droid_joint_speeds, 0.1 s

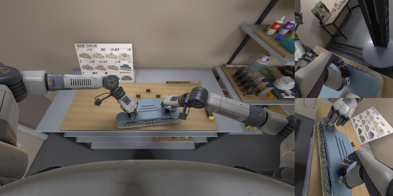R joints 45 54 -70 121 55 -51 8, 432 -119 109, -1 0 -100, 55 83 0, 20, tips 13 27 124, 24 62 126, 6 63 125, -10 41 57, -22 41 52. L joints 84 41 -112 102 120 -52 -81, 408 99 108, 0 0 -100, 56 83 0, 20, tips 17 -28 124, 24 -63 125, 6 -63 125, -10 -41 57, -21 -41 52. Torso joints 754. Base. Head 0 54. Camera 122 0 675, 58 0 -81, 0 -100 0

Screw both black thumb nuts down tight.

[-0.56, -0.42, 0.35, 0.36, -1.57, -1.24, 2.15, 0.95, 0.000, 0.000, 0.000, 0.000, 0.000, 0.000, 0.000, 0.000, 0.000, -0.009, 0.014, -0.014, -0.006, 0.016, -0.014, -0.06, -0.54, 0.12, -0.46, -0.03, -1.16, -1.37, 0.94, 0.000, 0.000, 0.000, 0.000, 0.000, 0.000, 0.000, 0.000, 0.000, 0.000, 0.000, 0.000, 0.000, 0.000, 0.000, -0.001, 0.000, 0.000, 0.00, 0.00, 0.00]
